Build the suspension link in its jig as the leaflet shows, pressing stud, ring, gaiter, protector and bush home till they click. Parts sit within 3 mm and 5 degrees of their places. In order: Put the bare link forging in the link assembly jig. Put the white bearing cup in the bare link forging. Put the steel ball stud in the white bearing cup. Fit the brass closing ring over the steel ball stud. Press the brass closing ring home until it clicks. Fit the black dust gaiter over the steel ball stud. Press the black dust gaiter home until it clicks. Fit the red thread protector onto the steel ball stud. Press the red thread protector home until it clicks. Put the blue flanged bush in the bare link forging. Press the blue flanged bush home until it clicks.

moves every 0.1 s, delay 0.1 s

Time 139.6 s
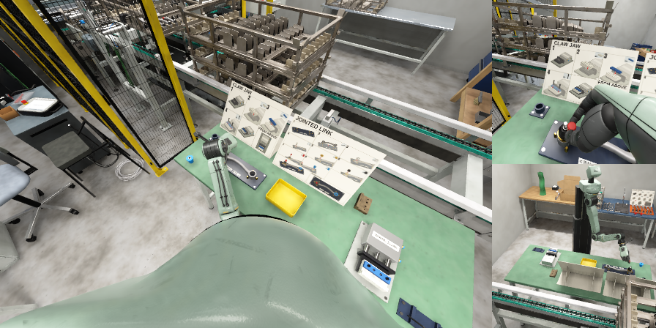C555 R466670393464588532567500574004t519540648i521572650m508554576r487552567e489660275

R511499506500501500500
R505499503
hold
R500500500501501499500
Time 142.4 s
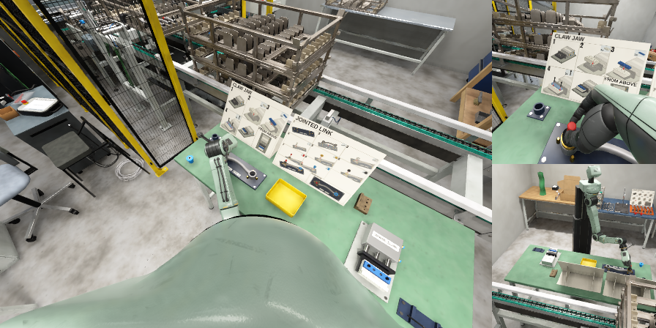C555 R464679401465588533568500573005t520539648i521573650m508554576r487552567e488659279

Rt500499500i500501500
Rt500499500i500501500
Rt501497500i500503500
hold
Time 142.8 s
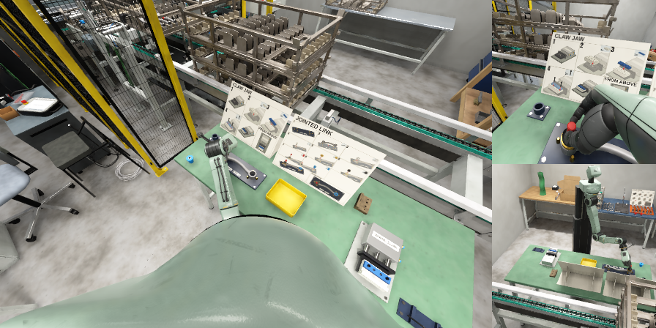C555 R464679401465588533568500573008t520537648i521575650m508554576r487552567e488659279

Rt500498500m500500502r500499503
Rm500497505r500498506
R500496500m500499508r500499506
R500491500i499500500m500500505r500499507
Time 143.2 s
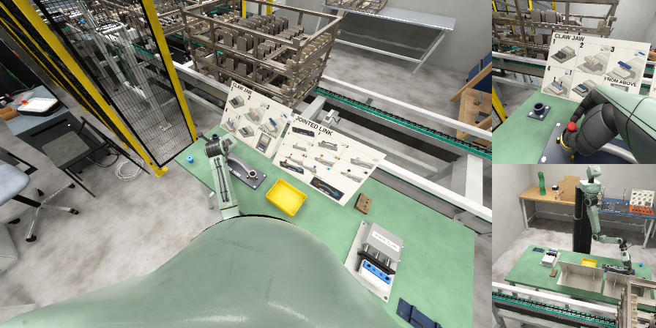C555 R464679401465588533568500573010t520535648i521578650m508552579r487550572e488659279

R500487501m500500503r500499506
R500487501m500500503r500498505
R500491500
Rm500500503
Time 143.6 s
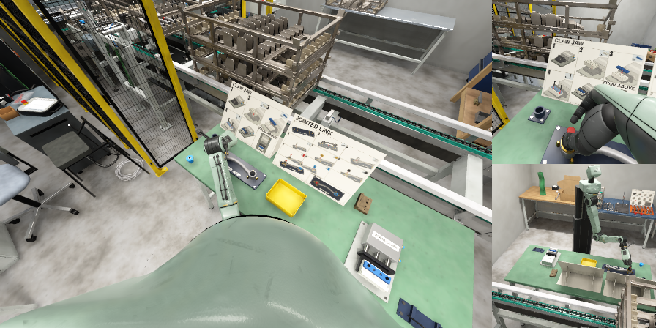C555 R464674401465588533568500573010t520535648i520578650m508552585r487549579e488658280

Rm500500503
Rt499501500i500498500m500501504
Rt499504500i501494500
hold
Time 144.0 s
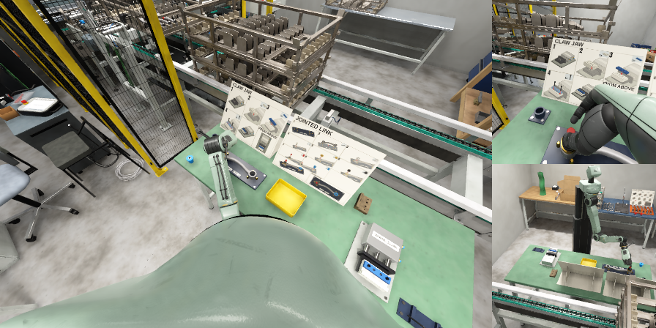C555 R464673401465588533568500573010t520536648i521577650m508552589r487548579e488658280

Rt500504500i501494500
Rt500504500i500495500
Rt500504500i500495500
Rt500504500i501494500
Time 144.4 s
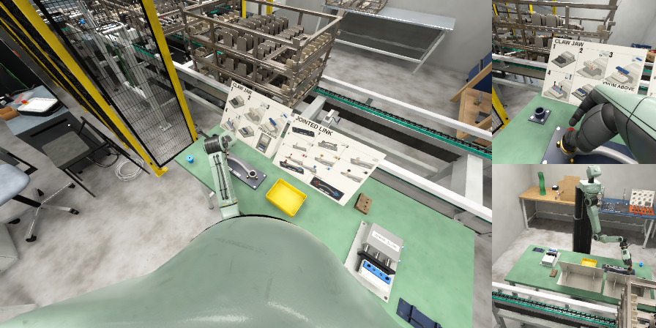C555 R464673401465588533568500573001t520541649i521569650m508553590r487548579e488658280

Rt500504500i501494500
Rt500504500i501495500
Rt500504500
Rt500504500
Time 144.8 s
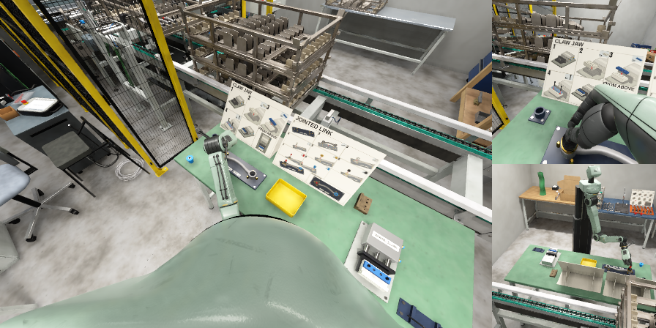C555 R464673401465588533568500573000t520545649i523563651m508553590r487548579e488658280

R500503500t500505500
R500506500t500504499i500496499m500500498r500500499
R500507500m500500497r500501497
R500507500t500507497i501489496
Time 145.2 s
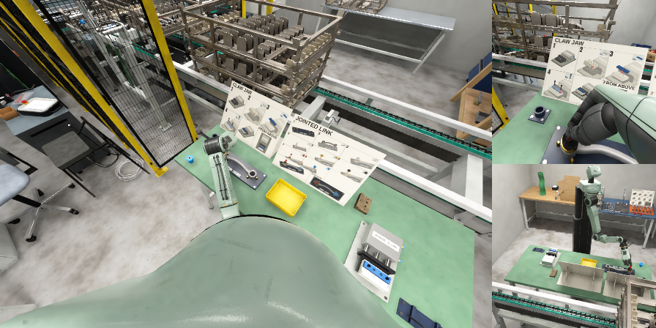C555 R464675401465587533568500574000t520547649i522563651m508553589r487548579e488658280

R500510500t500509497i502488496m500500498
R500513500t500510497i502487496m500500498r500500499
R500515500t500511497i502487496r500500499
R500516500t500512496i503486495m500500498
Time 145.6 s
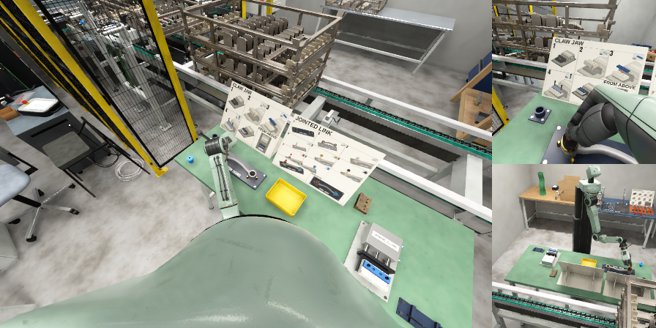C555 R464675402464587534568499574000t521547649i523561650m508553586r487549576e488659280

Rt500513496r500500499
Rt499514495i502484494r500500499
Ri501484493m500500499r500500498
Rt499516495i502483493
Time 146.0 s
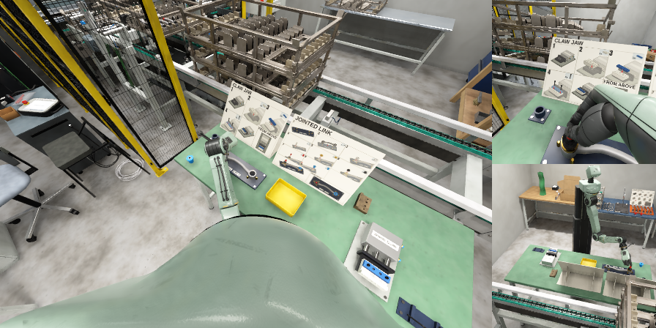C555 R464676402464587534568499574000t522547649i523561650m508553584r487549575e488659280

Rt500517494i504482493m500500499
R500512499t499515495i503483494
R500504500t496505497i496493496m500499502r500500502
R499494499t495493499i489510500m500499505r500499505
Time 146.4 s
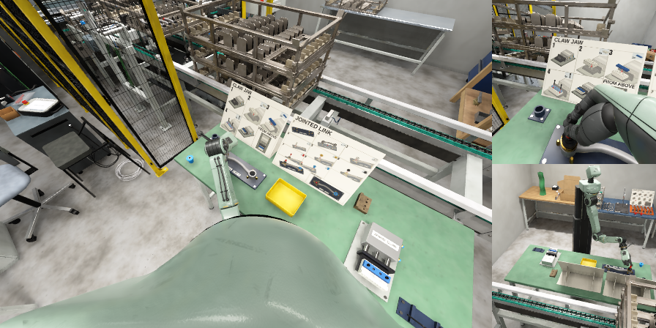C555 R465676401464587534568500574000t524548649i531559650m508553583r487549573e488659280

R498486496499499500500t497490500i494514501m500500506r500499506
R492482493500497500500t499502500i498504500
R482489491500496500500t499501501i498503500
R471499491500494500500t500499500i499503499
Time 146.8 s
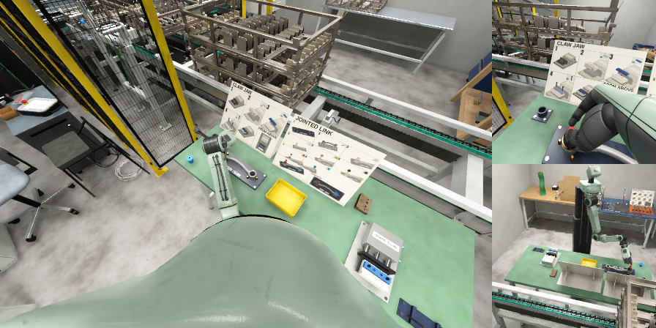C555 R462670399463587532566500575000t520543648i522568651m508553589r487548580e488658280

R460506492500492499500t500493500i499508500
R454509491500491499500t500490500i499510500
R453509490500490500500t500489500i499511500
R457508490500490501500t500489500i498511500
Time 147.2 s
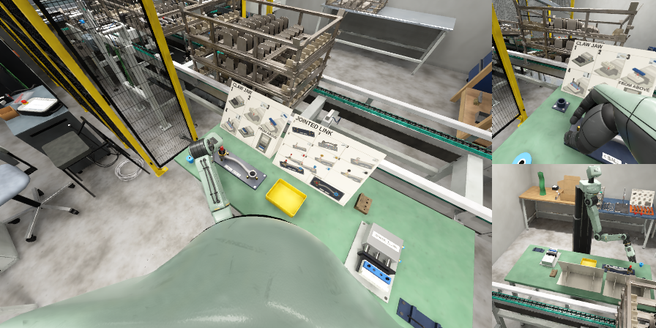C555 R444673394461588527556499583010t519536649i521576650m508553589r487548580e484658278

R464508492500492501500t500489500i499511500
R472508495500494500500t500492500
R481507496500496500500
R488504497500497501500
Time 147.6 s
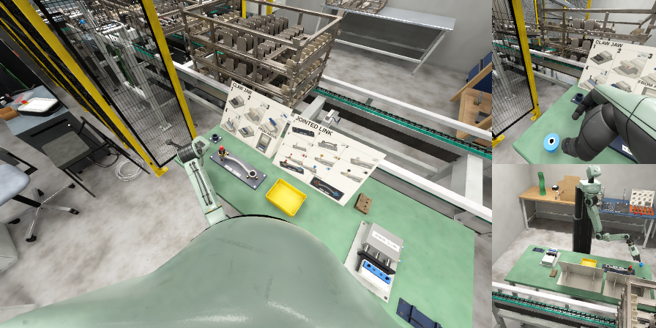C555 R429676391458588523546499589028t519524649i520589650m508553589r487548580e480658278

hold
R500501500
hold
hold
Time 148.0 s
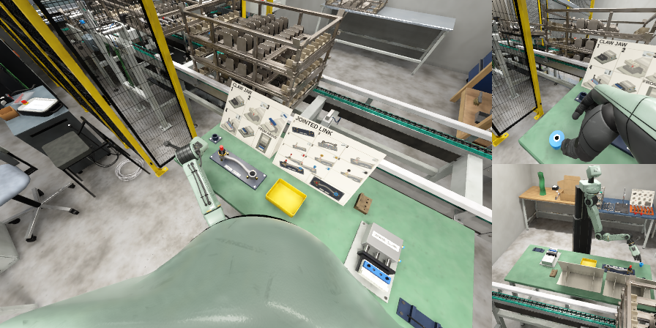C555 R426677391457588522545500589029t519523649i520589650m508553589r487548580e479658278

R497506501
R493513502
R490519503
R488524505
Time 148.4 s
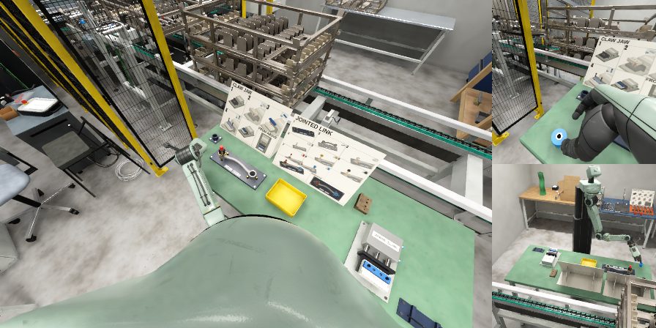C555 R424681391457588522545500589029t519523649i520589650m508553589r487548580e479658278

R488524505
R489522505500500500500
R492517504
R495510503
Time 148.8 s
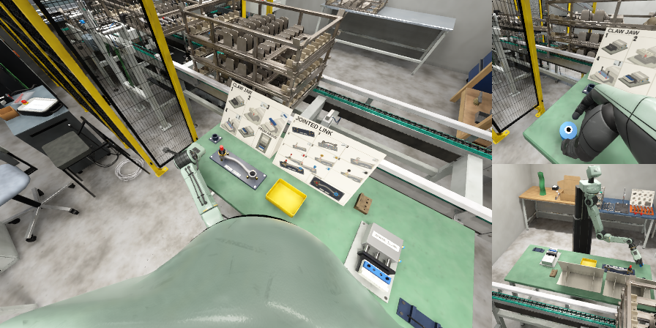C555 R419692394457588521545500590029t519523649i520589650m508553589r487548580e477657279

R498505501
hold
hold
Rt500503500i499499500
Rt500506500i500496500
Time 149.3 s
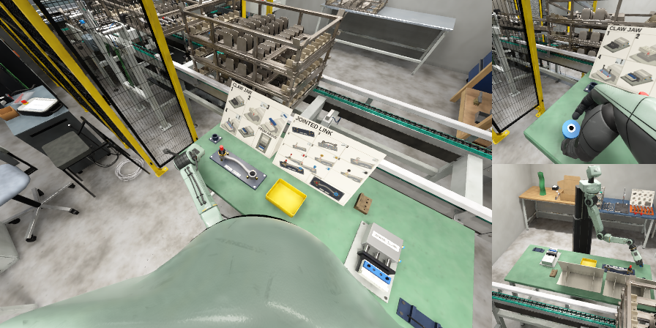C555 R418694394457588521545500589029t519523649i520589650m508553589r487548580e476656279

Ri500495500
Rt500504500i500495500
Rt500504500i500495500
Rt500501500i500499500
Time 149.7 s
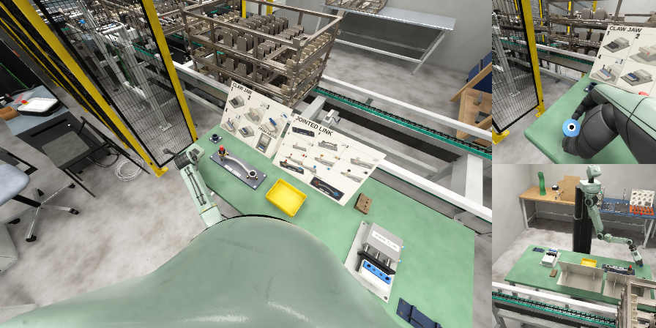C555 R418694394457588521545500589021t520528649i520585650m508553589r487548580e476656279

Rt500504499i500495499m500500499r500500499
Rt500508498i501491498m500499496r500500496
R500499500t501509498i502490498
R500494500t501510498i502490498m500500496r500500496
R500487500i501490498m500500496r500500497
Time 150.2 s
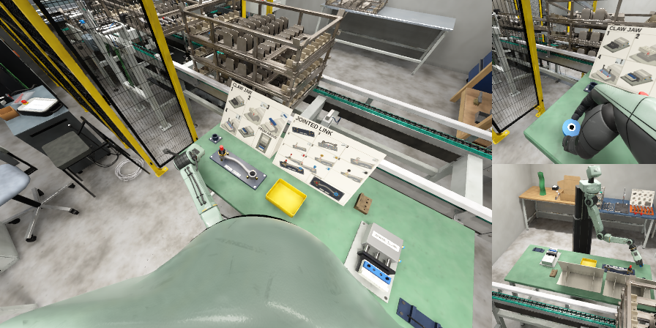C555 R419693394457588521545500589019t519529648i520584650m508552586r487548576e476656279

R500481500m500500496r500500497
R500478500m500500496r500500497
R499479500m500500496r500501497
R499484500
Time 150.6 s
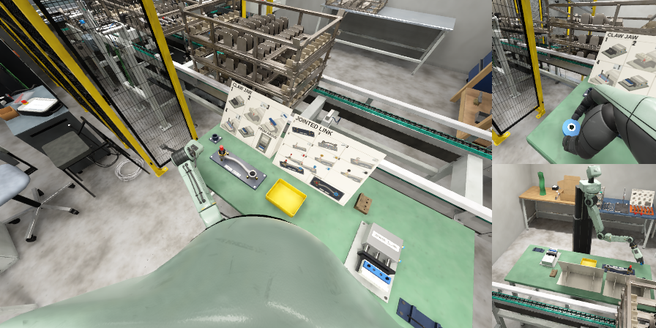C555 R418685394457588522545500589019t519529648i520583650m508552581r487548572e476656280

R500491501m500500497r500501497
hold
Rm500501498r500501498
hold
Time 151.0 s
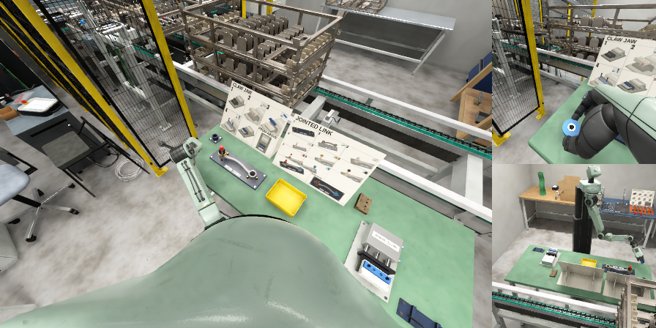C555 R418682394457588521545500589019t519529648i520583650m508552577r487550569e475655281

R500498499m500502499r500502499
R501492499
R502485499
R506479498
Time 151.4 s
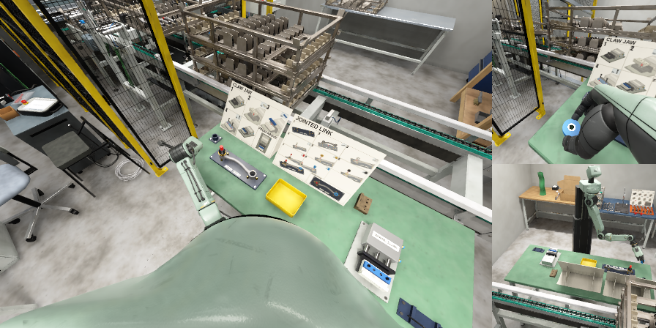C555 R419679394457588522545500589020t519529648i520583650m508554576r487552568e475655281

R511478496500501500500
R522484491
R532492487500502500500
R541497484500503500500
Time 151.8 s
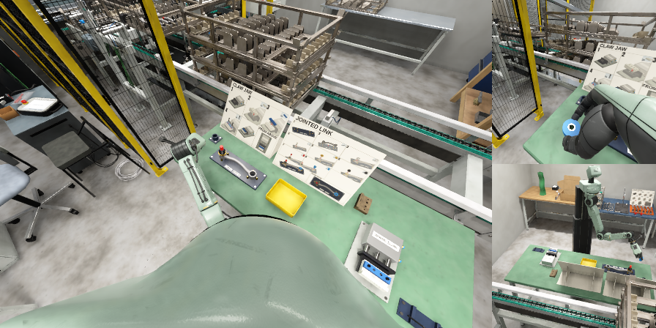C555 R426671391457588522546500589020t519529648i520583650m508554576r487552568e477656280

R547499482499504500500
R548500481499504500500
R548500481500504499500
R548500481500504499500
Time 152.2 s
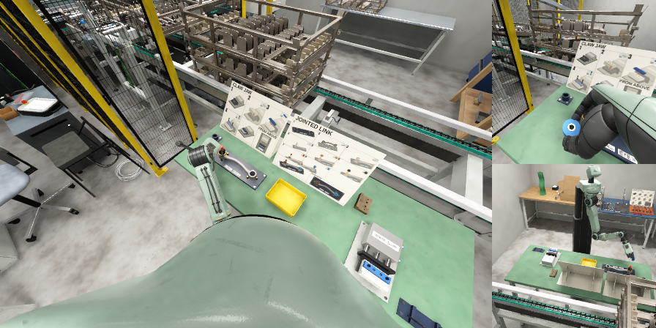C555 R446671383459588525551500586020t519529648i520583650m508554576r487552568e486661271

R548501481500505500500
R549501481500506500500
R549501480499507500500
R548501480499509499500
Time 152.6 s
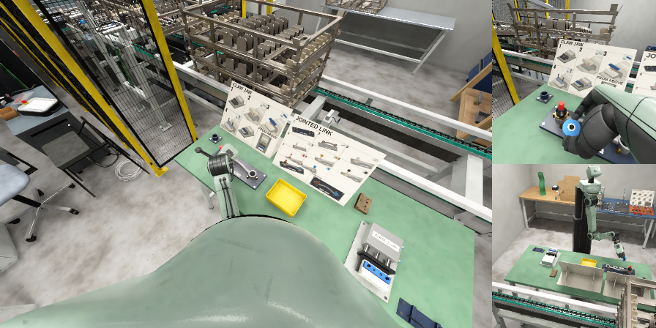C555 R468671374460587528558500582020t519529648i520583650m508554576r487552568e494664259

R548500481500512499500
R548500481500516500500
R547501480500518500500
R545502481500517499500
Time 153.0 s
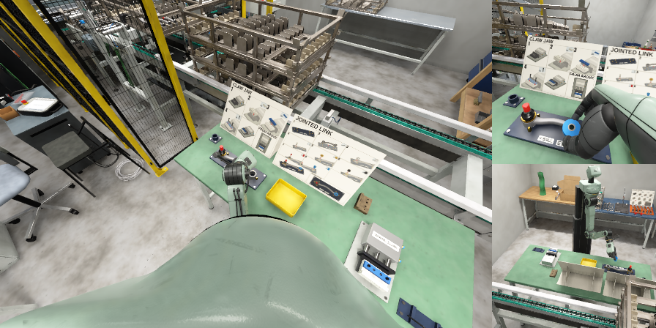C555 R490671366467587535573500568020t519529648i520583650m508554576r487552568e497666249

R542504483499516499500
R535508486499514499500
R527512489500512499500
R519513492500508499500
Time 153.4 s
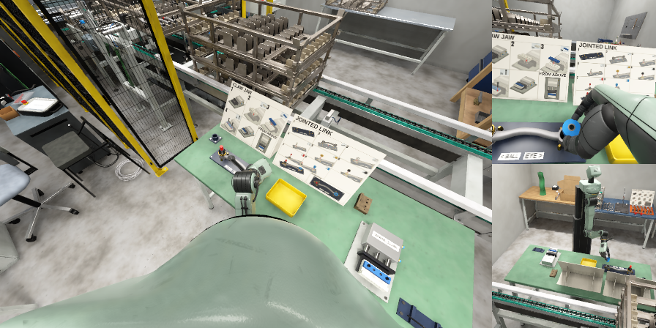C555 R507673359475588542586500550020t519529648i520583650m508554576r487552568e498666241

R512510495500505499500
R506506498
hold
hold
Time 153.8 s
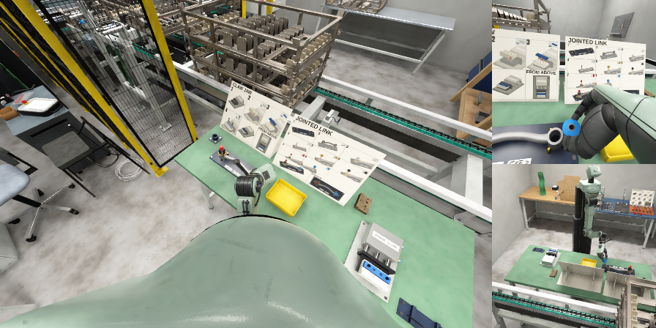C555 R511677357479588543589500545020t519529648i520583650m508554576r487552568e498666237

hold
R497501505
R494503510
R492505514
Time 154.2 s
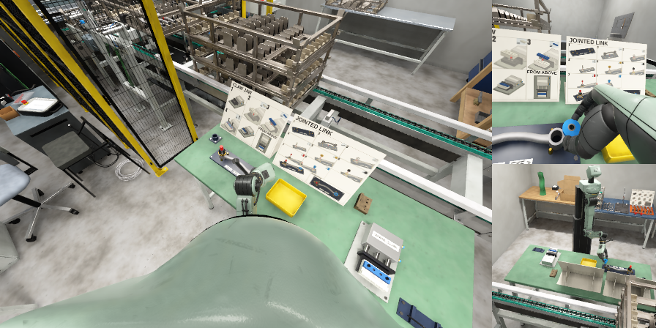C555 R510677359479588543589500545020t519529648i520583650m508554576r487552568e498666238

R491506515
R492506514
R494506511
R497507506
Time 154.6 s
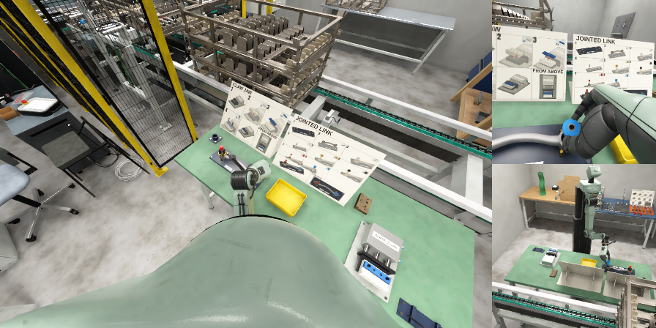C555 R507680365479588543589500545020t519529648i520583650m508554576r487552568e498666243

R499508502
R499507500
R500505500
R500507500
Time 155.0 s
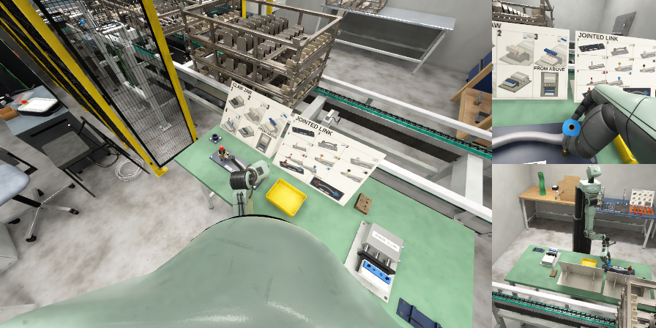C555 R506683366479588543589500545020t519529648i520583650m508554576r487552568e498666244

R500509500
R500511500
R500511500
R500509499
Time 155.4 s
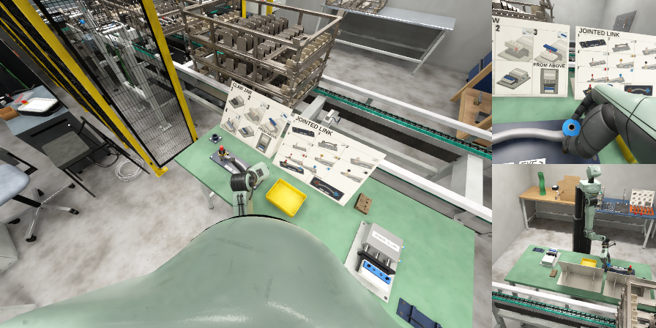C555 R506688366479588543589500545020t519529648i520583650m508554576r487552568e498666243

R500507499
R500504500
hold
hold
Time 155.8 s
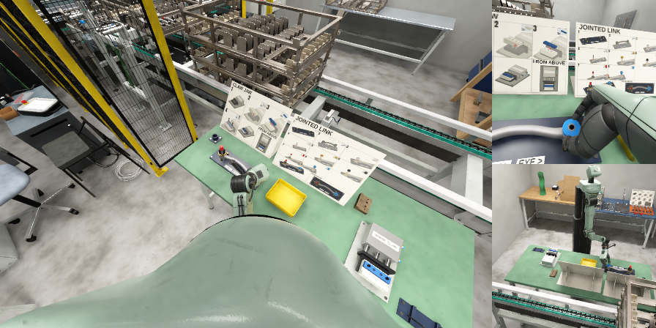C555 R506690366479588543589500545021t519528649i520584650m508554576r487552568e498666242

Rt501507499i501492499
Rt500502500i500497500
Rt500499500i500501500
hold
Rt500499500i500501500
Rt500499500i500501500
Rt500497500i500503500
hold
Rm500499503r500499503
Rm500499507r500498507
R500499500m500500507r500497508
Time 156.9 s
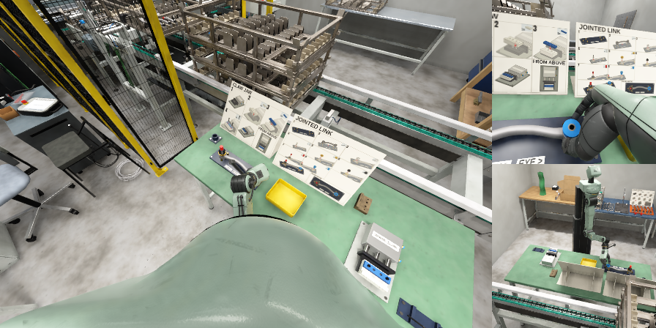C555 R506690366479588543589500545027t519525648i520588650m508554577r487551568e498666242

R500495500m499500507r500498507
R500490500m499499506r500499505
R501489501
R501491501m500500504r500500502
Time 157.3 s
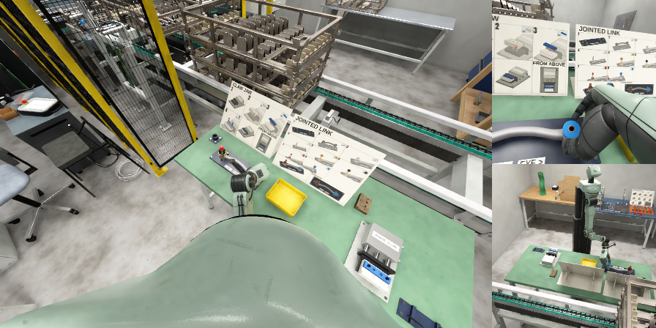C555 R506688366479588543589500545027t519525648i520588650m508553586r487548578e498666242

Rm500500502
R500499500
hold
Rt501503500i500496500
Rt500507500i500493500
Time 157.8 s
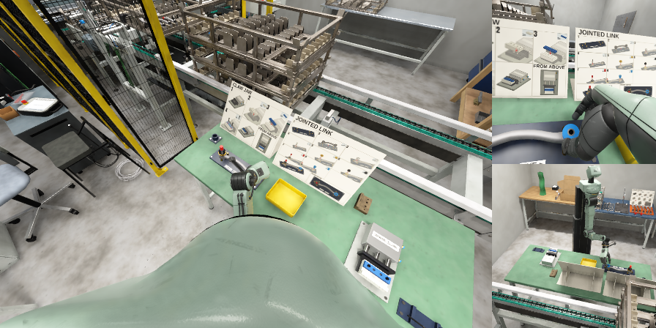C555 R507686366479588543589500545026t519525648i520589650m508552589r487548580e498666243

Rt500510500i500490500
Rt500511500i501489500
Rt501503500i501495499
Rt502514496i503483495m500500498r500500498
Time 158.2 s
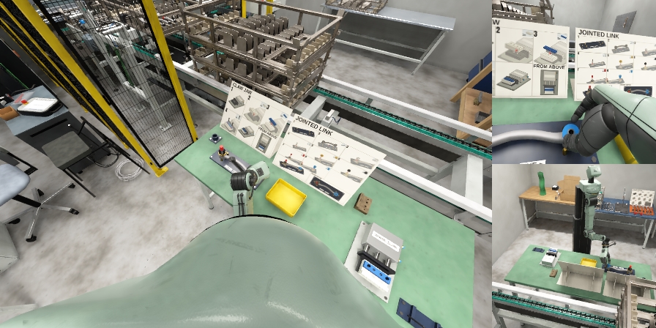C555 R507686366479588543589500545012t519534649i520579650m508552589r487548580e498666243

Rt500499500i500497500m500500501r500500501
Rt499499501i499502501m500500501r500500501
Rt500508498i501494498m500500499r500500499
Rt500498501i500502501m500501500r499500500
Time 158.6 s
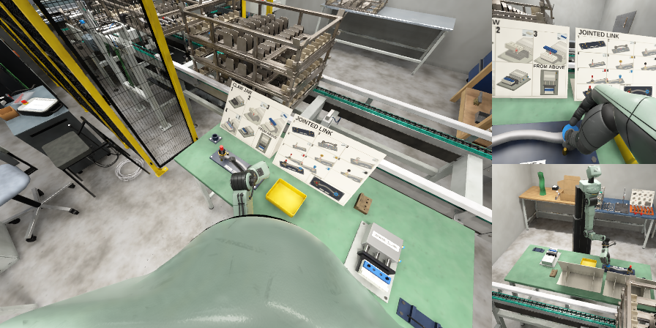C555 R507686366479588543589500545005t520538648i521572649m508552589r487548580e498666243

Rt500501500i500501500r499500500
Rt501509498i501493498m500500498r500500498
R500502500t499498501i499503501m500500501r501500500
R500505500t499496501i499505502
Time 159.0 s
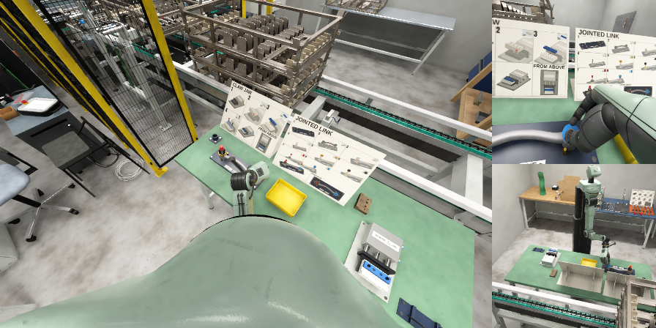C555 R507686366479588543589500545000t520543647i522569648m508553589r486548579e498666243

R500508500m500500502r500500502
R500510500t500496501
R500513500t499495501
R499516500
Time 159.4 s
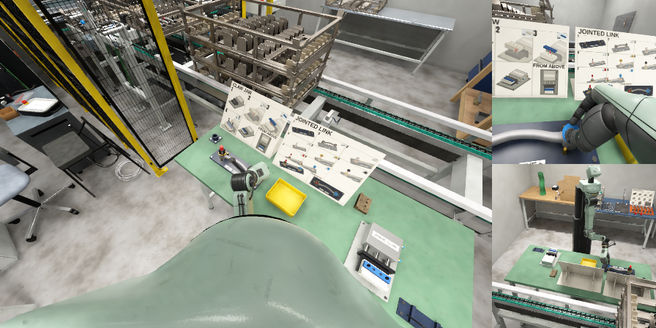C555 R507687367479587544589499545001t520542648i521572650m508553590r487548580e498666243

R499517500t498494501i499503500
R499517501t498493502
Rt497493502
Rt497494502
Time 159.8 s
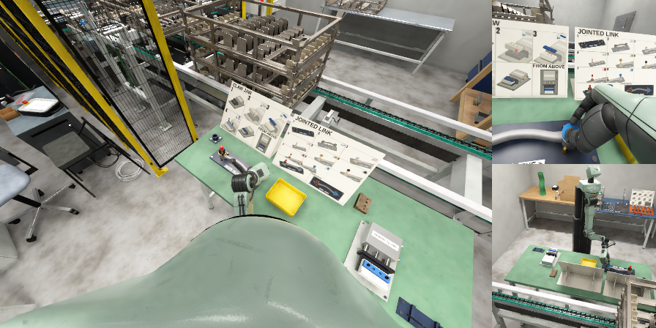C555 R507687367478587545589499545002t521542647i522573650m508553590r487548580e498666243

Rt498501500i500495499m500500498r500500498
R499513501t498498500i500498499
R499506500t498487502i499510501m500500499r500500499
R501495497498501500500t498474502i498523501m500499501r500500501
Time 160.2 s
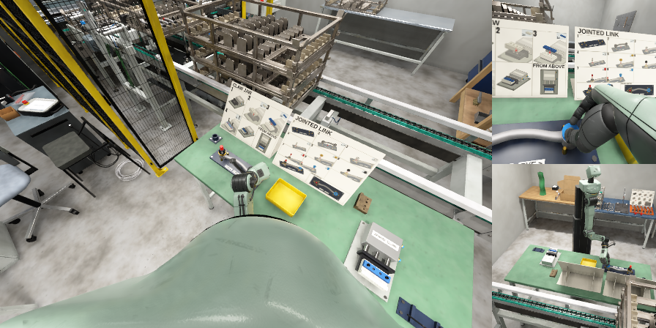C555 R507687367478587544589499545002t522542647i522573649m508553588r487548578e498666243

R503481493t498470502i498527501
R506468488t499478500m500500501
R508463483t500491499
R508466483
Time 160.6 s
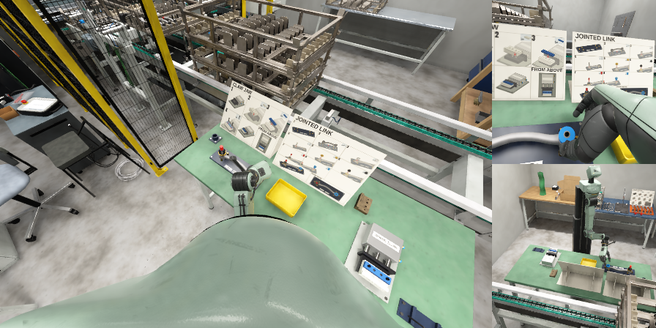C555 R508681363479588543590500544038t520517649i520597650m508552589r487548579e498666242

R507471486
R506477490
R505484493
R502491495
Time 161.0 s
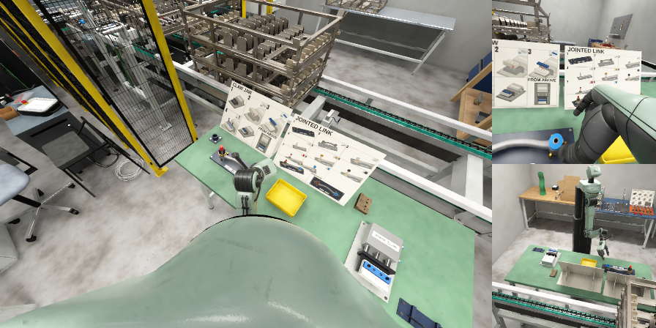C555 R511666356479588543590500544046t520512648i520600650m508553590r487548579e498666243

R500496498
R500499500
hold
hold
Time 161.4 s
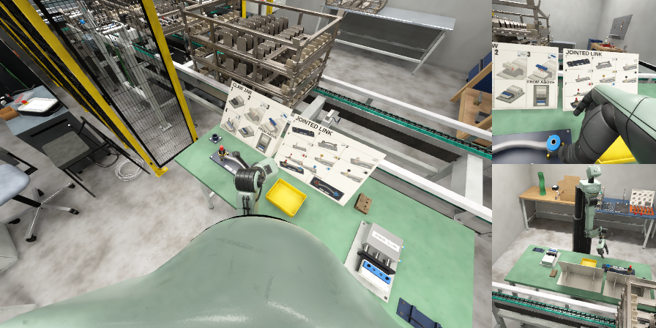C555 R512664355479588543590500544046t520511648i520600650m508553590r487548579e498666244

hold
hold
hold
hold
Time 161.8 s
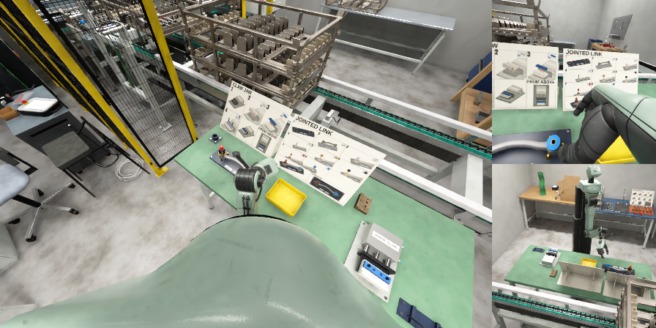C555 R512664355479588543590500544046t520511648i520600650m508553590r487548579e498666244

hold
hold
hold
hold
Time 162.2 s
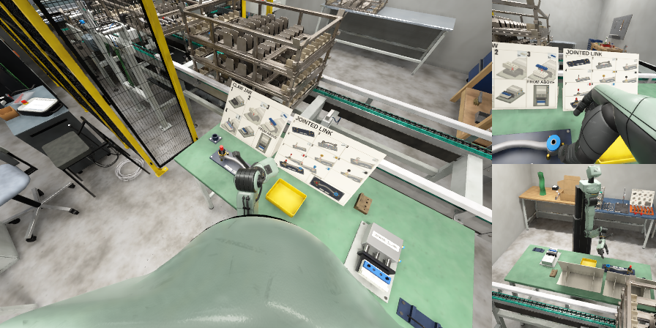C555 R512664355479588543590500544046t520511648i520600650m508553590r487548579e498666244

done
